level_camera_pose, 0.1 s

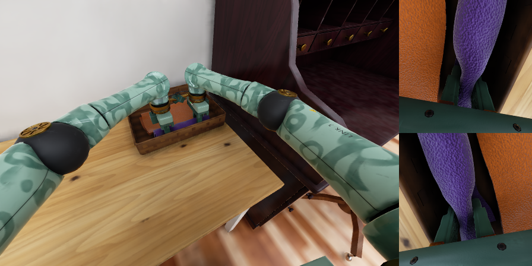R -9 427 478, 0 100 -3, -44 2 90, 21. L -134 428 413, 2 100 -3, 43 -3 -90, 16. Base. Head -14 46. Camera 1238, 0 72 70, 100 0 0
R498607370500600497456502590021 L467607353502600497543497410016 B500500500 E500500

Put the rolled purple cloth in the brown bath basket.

R498607370500600497456502590020 L467607353502600497544497410015 E501500
